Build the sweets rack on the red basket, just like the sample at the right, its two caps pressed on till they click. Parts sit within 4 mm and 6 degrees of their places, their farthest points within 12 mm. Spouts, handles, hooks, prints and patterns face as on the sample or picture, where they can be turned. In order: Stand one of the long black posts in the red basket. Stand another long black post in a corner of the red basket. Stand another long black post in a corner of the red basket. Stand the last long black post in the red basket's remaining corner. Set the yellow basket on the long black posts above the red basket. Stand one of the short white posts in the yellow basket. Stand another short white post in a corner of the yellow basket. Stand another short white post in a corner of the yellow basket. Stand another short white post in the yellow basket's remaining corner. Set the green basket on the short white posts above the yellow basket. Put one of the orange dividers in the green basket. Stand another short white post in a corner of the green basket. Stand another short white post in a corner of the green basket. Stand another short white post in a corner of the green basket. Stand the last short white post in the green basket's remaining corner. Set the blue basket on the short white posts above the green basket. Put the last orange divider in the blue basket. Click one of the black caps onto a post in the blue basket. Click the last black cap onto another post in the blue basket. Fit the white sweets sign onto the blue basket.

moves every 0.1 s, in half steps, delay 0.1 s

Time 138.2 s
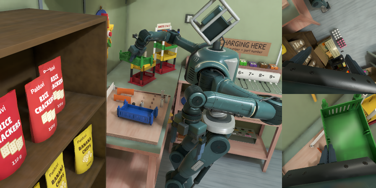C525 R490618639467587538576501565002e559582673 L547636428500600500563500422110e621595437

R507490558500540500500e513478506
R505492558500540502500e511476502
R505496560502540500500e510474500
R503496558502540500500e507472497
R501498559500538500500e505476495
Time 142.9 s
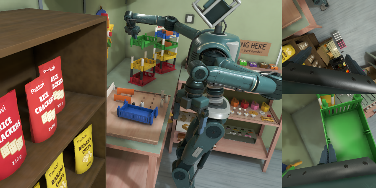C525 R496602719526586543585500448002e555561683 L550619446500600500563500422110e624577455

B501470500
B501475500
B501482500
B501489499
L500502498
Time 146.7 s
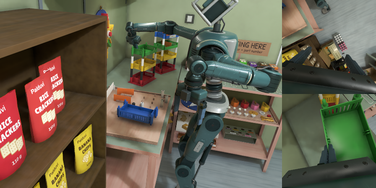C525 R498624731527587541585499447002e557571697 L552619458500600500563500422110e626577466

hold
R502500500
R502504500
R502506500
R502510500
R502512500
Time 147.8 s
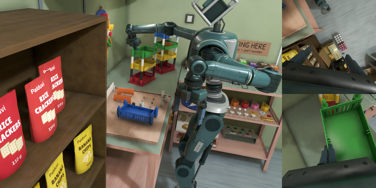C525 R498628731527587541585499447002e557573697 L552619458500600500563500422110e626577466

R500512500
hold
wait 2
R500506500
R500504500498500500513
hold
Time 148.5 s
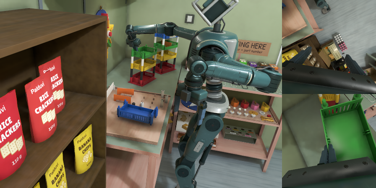C525 R498628731527587542585499447002e557573697 L552619458500600500563500422110e626577466

hold
hold
R500494498
R500476498
R500454498498498500500
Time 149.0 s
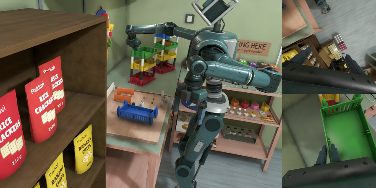C525 R498627731527587541585499447015e557572697 L552619458500600500563500422110e626577466

R497430494496490503500
R495418487494480503500
R490428467494470503500
R486450448494464503500
R484474434493462503500
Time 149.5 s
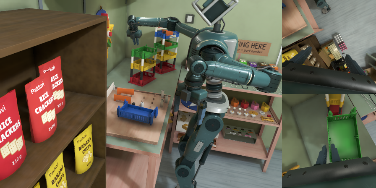C525 R496611726518589542592499462015e561564700 L552619458500600500563500422110e626577466

R485492432490462502505
R485510432490462502500
R486520435490462502500
R486528437490462500500e505502505
R487530441489462498500
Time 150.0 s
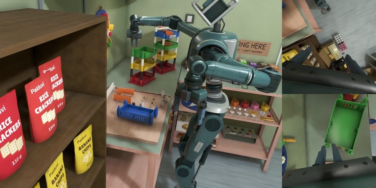C525 R492612707500593537600500500020e565562703 L552619458500600500563500422110e626577466

R488532445490462500500
R488536447490462500500
R489538451489464498500
R489540451489462498500
R489540453489462498500
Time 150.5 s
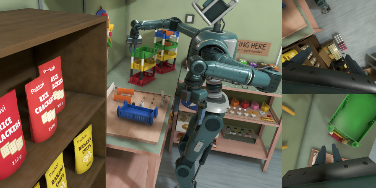C525 R489621693490596528594500533020e565566704 L552619458500600500563500422110e626577466

R491542453491462498500
R492542455491462496500
R494542454491462494500
R494542454493462493500
R494542454493462495500
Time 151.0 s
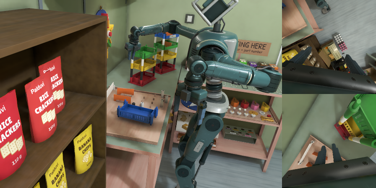C525 R487632681487598516577500564020e562571702 L552619458500600500563500422110e626577466

R494542454493462493500
R494542456493464493500
R494544454493462493500
R494546454495462493500
R493546452497462493500
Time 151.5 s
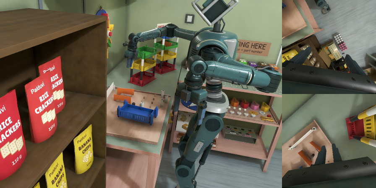C525 R485644669489599506550500586020e558577698 L552619458500600499563500422110e626577466

R495548450497462493500
R494548448496462491500
R492550449496462491500
R494552448496462491500
R494554448499464492500
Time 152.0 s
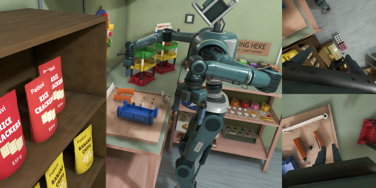C525 R483657655496600500518500598020e551585689 L552619458500600499563500422110e626577466

R496550454499468492500
R495546462501476494500
R495538474502486498500
R497530484
R499516494
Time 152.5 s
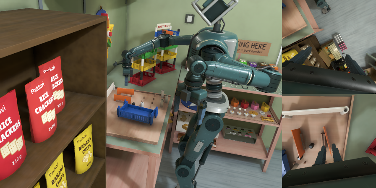C525 R482668647501600500499500600020e546592679 L552619458500600500563500422110e626577466

R500506498
hold
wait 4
R498518500496500503500
R498538498495500505500
R498548500
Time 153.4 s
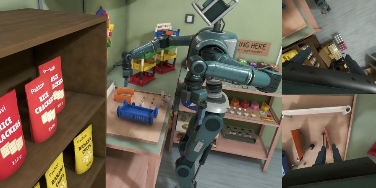C525 R482671646499600499499501600020e547594679 L552619458500600500563500422110e626577466

R498542500
R500534498
R500526500
R500514500
hold
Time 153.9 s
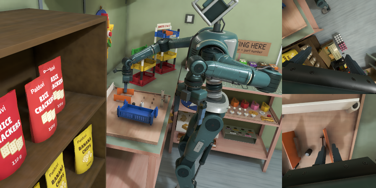C525 R482681646498600498500502600020e547599676 L552619458500600500563500422110e626577466

R500500500
R500500500500500500480
hold
hold
hold
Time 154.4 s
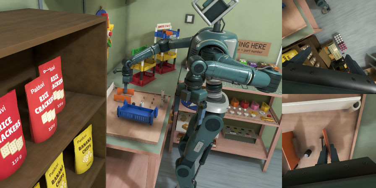C525 R482681646498600498499502600003e547599676 L552619458500600500563500422110e626577466

hold
hold
R500478500
R502454502
R507428517500506500500e507452537
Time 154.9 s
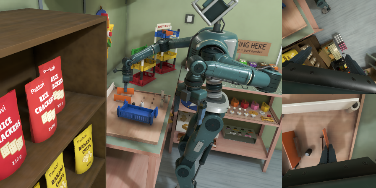C525 R482678646498600498499502600002e547598677 L552619458500600500563500422110e626577466

R512414534500510500500e516442552
R517404548500512500500
R522404553500514498500
R522404555500514498500
R522408555500514498500
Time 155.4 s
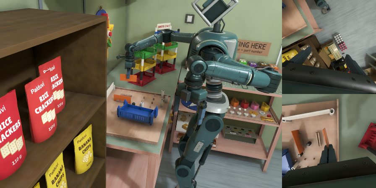C525 R487652658498600498510502599002e553582693 L552619458500600500563500422110e626577466

R521408557500516500500
R523408557500516500500
R523410557500516500500
R523408557502518500500
R523412559502518498500
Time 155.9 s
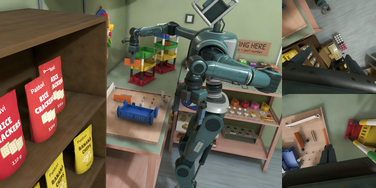C525 R492630672497600499523502597002e561573702 L552619458500600500563500422110e626577466

R524414563502516498500
R528424572500516498500
R531432580500516500500
R535446589500516500500
R538460597500518500500e548484528
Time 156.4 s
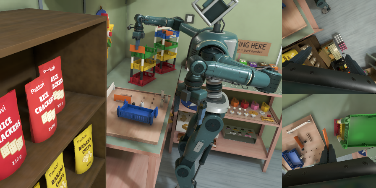C525 R499610690497600499538502593002e572565709 L552619458500600500563500422110e626577466

R539478601500516500500
R539490601500514500500
R541500602502514500500
R541504598502512500500
R533514581500508500500
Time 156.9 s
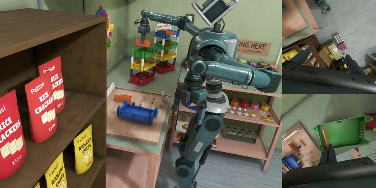C525 R511606719497600500551501586002e586565717 L552619458500600500563500422110e626577466

R523522559
R510528531
R502528510502500500500
R500520500
hold
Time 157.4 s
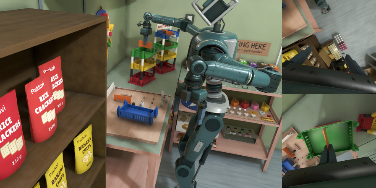C525 R514612727498600500552501585002e589568718 L552619458500600500563500422110e626577466

hold
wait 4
R502502498500502500500
R502506498
R502510498
R502510500
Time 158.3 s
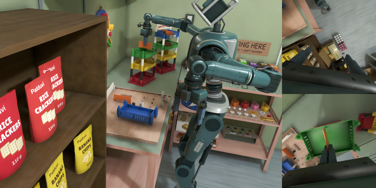C525 R514613727497600500553501585002e590568719 L552619458500600500563500422110e626577466

hold
R500502500
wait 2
R500502500
R500508500
R500512500
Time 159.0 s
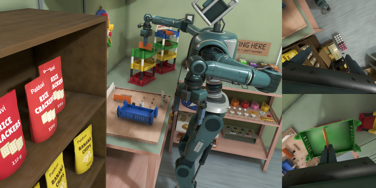C525 R515614727497600500553501585002e590569719 L552619458500600500563500422110e626577466

R500510500
R500510500
R500510500
R498510500
R496510503
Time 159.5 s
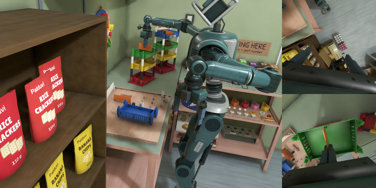C525 R515617727497600500553501585002e590570719 L552619458500600500563500422110e626577466

R496510503
R498510502
R500510500
R500510500
R500510500
